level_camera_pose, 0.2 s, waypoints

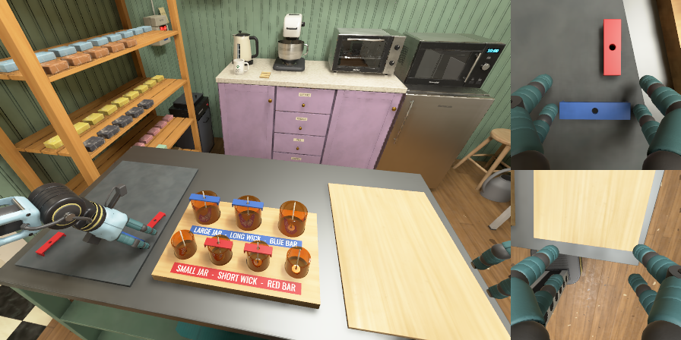R 371 315 160, 0 98 20, 100 0 0, 76, tips 19 -46 131, 19 46 131, -19 46 131, -19 -47 131. L -325 515 383, 17 90 40, 92 0 -38, 90, tips 19 53 131, 19 -53 131, -19 -53 131, -19 52 131. Base. Camera 547, 0 62 78, 100 0 0
R593579290500598520600500500076t500500500i500500500m500500500r500500500 L419629346517590540592500462090t500500500i500500500m500500500r500500500 B500500500

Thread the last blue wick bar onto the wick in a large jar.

R593579290500598521600500500077i500501500m500501500 L419629346517590541592500462090
